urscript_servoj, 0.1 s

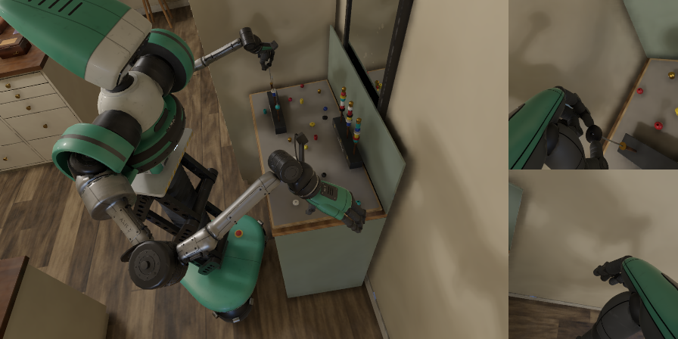R joints 70 41 -57 95 -131 83 -136, 578 -173 1158, 0 0 -100, 100 0 0, 96, tips 15 -12 123, 21 106 124, 4 106 125, -13 107 122, -28 104 102. L joints -33 33 49 122 18 -89 55, 238 608 1018, 1 1 -100, -23 -97 -2, 11, tips 17 -27 107, 18 -62 108, 6 -44 70, -10 -40 62, -21 -40 56. Torso joints 393. Base. Camera 580 -575 1865, -25 57 -78, 96 23 -14
servoj([1.2249, 0.7230, -0.9956, 1.6627, -2.2794, 1.4525, -2.3774]) # right
rq_move(0) # right
set_thumb([0.015, -0.012, 0.123]) # right
set_index([0.021, 0.106, 0.124]) # right
set_middle([0.004, 0.106, 0.125]) # right
set_ring([-0.013, 0.107, 0.122]) # right
set_little([-0.028, 0.104, 0.102]) # right
servoj([-0.5790, 0.5804, 0.8622, 2.1212, 0.3115, -1.5600, 0.9685]) # left
rq_move(225) # left
set_thumb([0.017, -0.027, 0.107]) # left
set_index([0.018, -0.062, 0.108]) # left
set_middle([0.006, -0.044, 0.070]) # left
set_ring([-0.010, -0.040, 0.062]) # left
set_little([-0.021, -0.040, 0.056]) # left
set_torso([0.393])
set_base([0.000, 0.000, 0.0000])

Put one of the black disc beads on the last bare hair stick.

servoj([-0.5798, 0.5737, 0.8515, 2.1135, 0.3021, -1.5452, 0.9719]) # left
rq_move(230) # left
set_thumb([0.017, -0.028, 0.106]) # left
set_index([0.018, -0.061, 0.107]) # left
set_base([0.000, 0.000, -0.0002])
